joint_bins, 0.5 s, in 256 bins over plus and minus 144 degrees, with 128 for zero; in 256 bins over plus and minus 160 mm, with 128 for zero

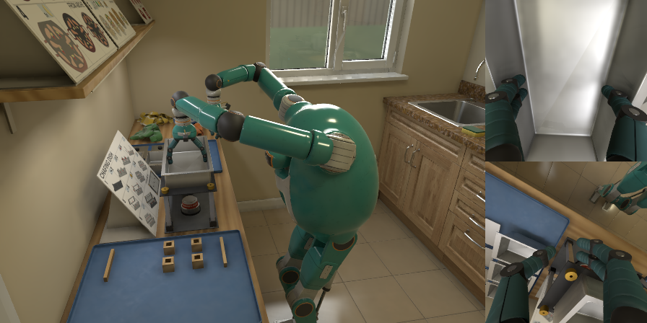R joints 107 99 -84 122 -70 88 103, 360 -340 202, 0 1 -100, -52 85 0, 31, tips 0 -24 145, 12 24 146, -12 23 146. L joints 117 15 -81 55 -72 92 65, 492 -103 196, -1 0 -100, 100 1 -1, 117, tips 0 65 146, 12 -69 147, -12 -70 147. Torso joints 475. Base. Camera 456 1148 775, -13 -89 -43, -99 15 -1

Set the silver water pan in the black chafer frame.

128 128 128 128 128 128 128 63 128 128 128 128 128 128 128 128 128 129 128 129 126 129 130 127 255 128 128 128 128 128 128 128 128 128 128 128 128 128
